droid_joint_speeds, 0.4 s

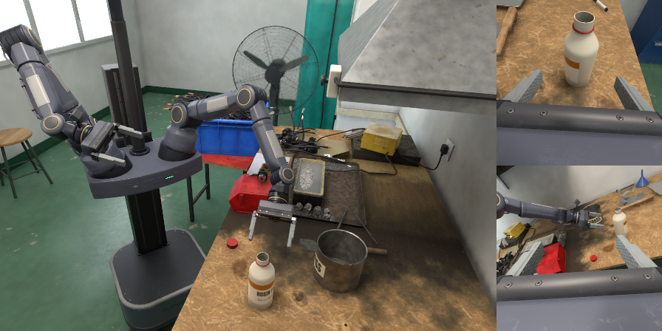R joints 6 -9 -3 140 86 47 64, 374 -103 1147, 60 77 -23, 70 -64 -31, 110. L joints 19 59 3 71 65 36 58, 702 202 898, 61 -62 -50, -71 -70 0, 110. Torso joints 538. Camera 1280 -247 1592, -73 46 -51, 52 85 2

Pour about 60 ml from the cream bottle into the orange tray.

[0.00, 0.00, 0.00, 0.00, 0.00, 0.00, 0.00, 0.00, -0.04, 0.15, 0.01, -0.14, 0.01, -0.04, 0.00, 0.00, 0.000]
